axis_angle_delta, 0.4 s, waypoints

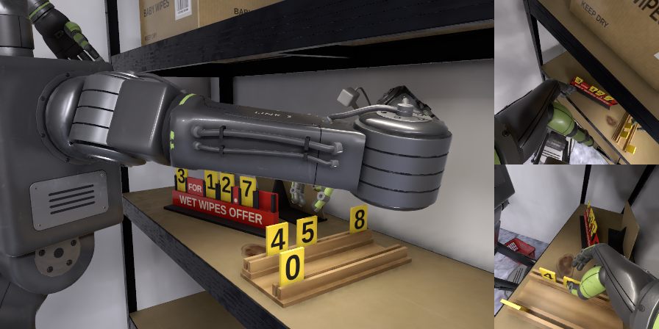R 376 -304 120, -43 18 -88, 38 93 0, 31, tips 15 24 124, 24 70 125, 7 70 125, -10 40 66, -21 39 60. L 271 154 385, 15 -76 -63, -75 -50 43, 96, tips 15 12 123, 21 -106 124, 4 -106 125, -13 -107 122, -28 -104 102. Base. Camera -258 -628 318, 79 58 -18, 59 -81 -1

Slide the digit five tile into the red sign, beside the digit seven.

right position: -0.1 -0.1 -0.3; rotation: 0.05 0.09 0.99 0.7; gripper: 3.1; thumb: 0.0 0.0 0.0; index: 0.0 0.0 0.0; middle: 0.0 0.0 0.0; ring: 0.0 0.0 0.0; little: 0.1 0.0 -0.1
left position: 0.0 0.0 0.0; rotation: -0.37 -0.91 0.18 0.1
base: 0.0 0.0 0.0
